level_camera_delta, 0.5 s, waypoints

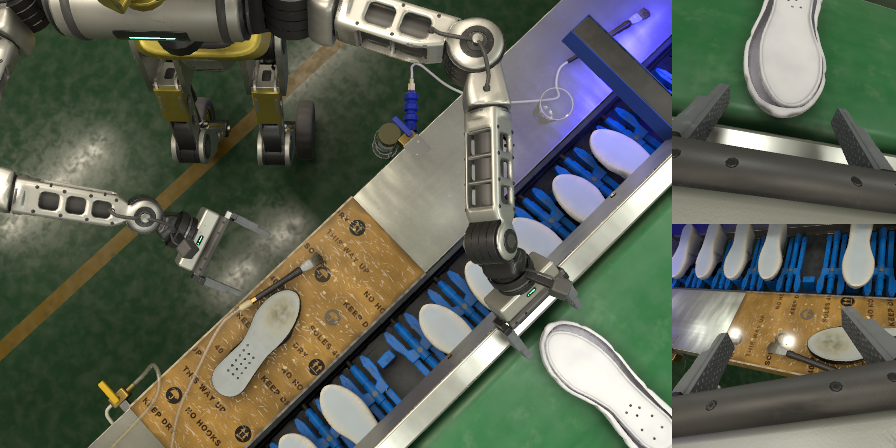R -166 1049 30, 80 46 -38, -43 0 -90, 110. L 343 922 -78, 58 52 -62, -73 0 -68, 104. Camera 1274, 0 100 10, 100 0 0

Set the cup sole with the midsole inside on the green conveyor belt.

R500500500 L444450570503500502506
